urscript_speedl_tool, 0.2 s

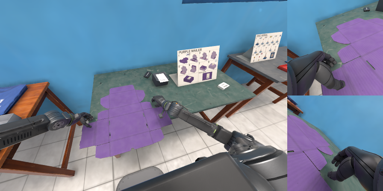R 80 560 436, -24 89 40, -46 -46 76, 22, tips 12 20 105, 18 55 105, 3 55 105, -11 56 102, -24 57 92. L -334 562 283, 44 89 -10, 28 -24 -93, 52, tips 13 -7 104, 18 -72 106, 3 -71 105, -11 -73 102, -23 -73 92. Base. Camera 1372, 0 74 67, 100 0 0

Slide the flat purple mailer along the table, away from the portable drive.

speedl(in_tool([0.149, -0.056, -0.072, -0.07, 0.18, -0.23]), a=5) # right
rq_move(213) # right
set_thumb([-0.001, 0.012, 0.000]) # right
set_index([0.000, -0.020, 0.000]) # right
set_middle([0.000, -0.020, 0.000]) # right
set_ring([0.000, -0.020, 0.000]) # right
set_little([-0.001, -0.021, 0.000]) # right
speedl(in_tool([0.036, -0.061, -0.056, -0.25, 0.52, -0.37]), a=5) # left
rq_move(98) # left
set_thumb([0.000, -0.017, 0.000]) # left
set_index([0.000, 0.000, 0.000]) # left
set_middle([0.000, 0.000, 0.000]) # left
set_ring([0.000, 0.000, 0.000]) # left
set_little([0.000, 0.000, 0.000]) # left
set_base([0.000, 0.000, 0.00])
